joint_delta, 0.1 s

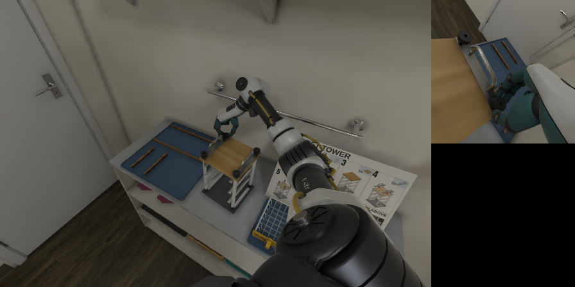R joints 31 52 70 76 -87 -55, 480 -521 253, 0 0 -100, 74 68 0, 18, tips 15 29 124, 24 63 125, 6 62 124, -10 40 64, -21 39 57. Torso joints 459. Base. Head -43 43. Camera 52 -64 786, 53 -50 -68, -68 -73 0

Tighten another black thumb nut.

R416535592488601670485t501511497i499496499m500497499r500500497l501500498 B500500500 E500499
